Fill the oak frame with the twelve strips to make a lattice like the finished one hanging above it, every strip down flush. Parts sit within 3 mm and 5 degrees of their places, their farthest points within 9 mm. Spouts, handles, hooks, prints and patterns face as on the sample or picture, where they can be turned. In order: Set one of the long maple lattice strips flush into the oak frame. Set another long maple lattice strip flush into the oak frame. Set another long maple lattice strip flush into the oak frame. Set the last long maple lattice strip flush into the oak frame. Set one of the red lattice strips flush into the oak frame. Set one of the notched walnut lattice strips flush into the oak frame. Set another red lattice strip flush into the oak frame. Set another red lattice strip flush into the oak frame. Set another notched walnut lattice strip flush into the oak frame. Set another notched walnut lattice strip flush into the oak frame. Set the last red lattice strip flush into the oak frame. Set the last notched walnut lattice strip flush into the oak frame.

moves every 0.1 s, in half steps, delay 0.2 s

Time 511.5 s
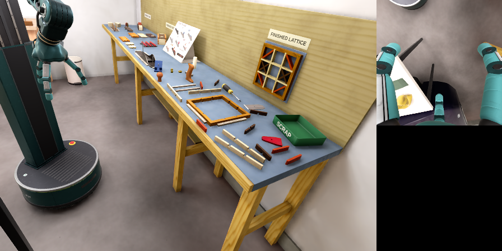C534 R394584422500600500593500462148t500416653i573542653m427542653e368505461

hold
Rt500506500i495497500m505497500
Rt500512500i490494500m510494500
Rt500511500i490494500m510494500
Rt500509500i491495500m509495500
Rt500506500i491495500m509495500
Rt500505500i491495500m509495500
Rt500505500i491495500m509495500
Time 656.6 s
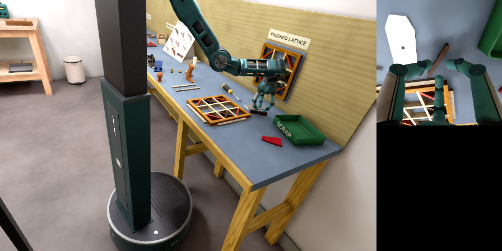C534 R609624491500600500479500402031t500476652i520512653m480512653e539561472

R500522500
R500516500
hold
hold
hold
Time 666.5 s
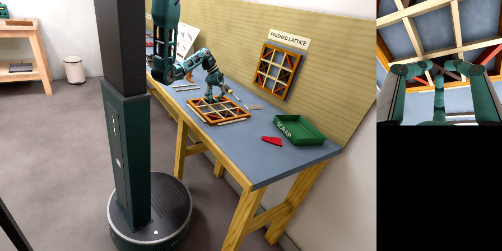C534 R547626510507600499405507530026t500476652i517510651m482510651e483580468

R512448464500500500500t500483500i521512499m481511499
R514444444501500503500t500485500i511506498m489506499
R517442428501500504500t500491500i503502498m497502499
R521442421501500504500i499499499
R525444418501500504500
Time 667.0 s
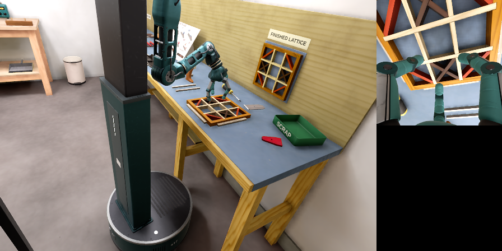C534 R550616502506600499405506530078t500456652i543525653m458524653e482580467

R523450421501500504500
R521458429
R517468440499500504500
R514478450
R509492465499500502500
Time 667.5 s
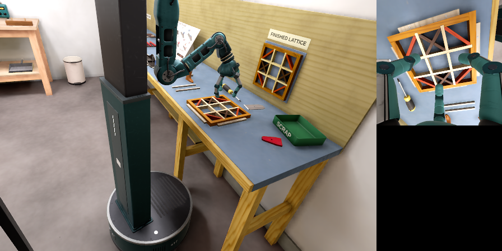C534 R556602481502600501405502530080t500452653i542524652m458524653e484580470

R506504481
R502508492
hold
hold
hold
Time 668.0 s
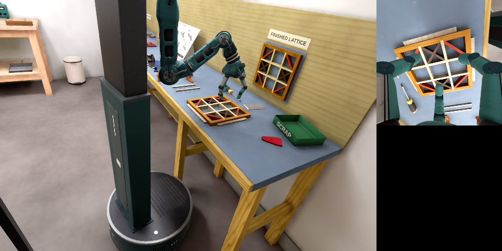C534 R558600473500600500405500530080t500452653i542524652m458524653e487580470

hold
hold
hold
hold
hold
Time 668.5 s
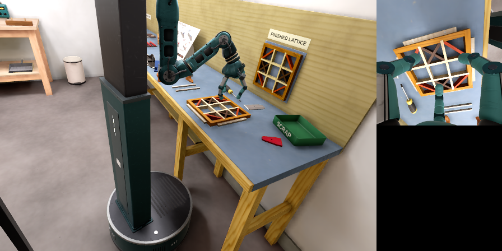C534 R558601473501600500405500530080t500452653i542524652m458524653e487580470

hold
hold
hold
hold
hold
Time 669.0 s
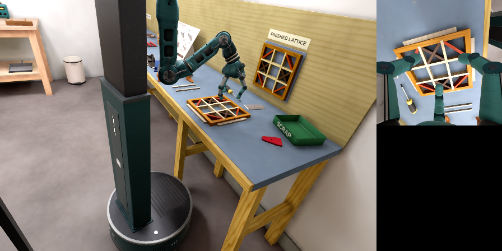C534 R558601473501600500405500530080t500452653i542524652m458524653e487580470

done
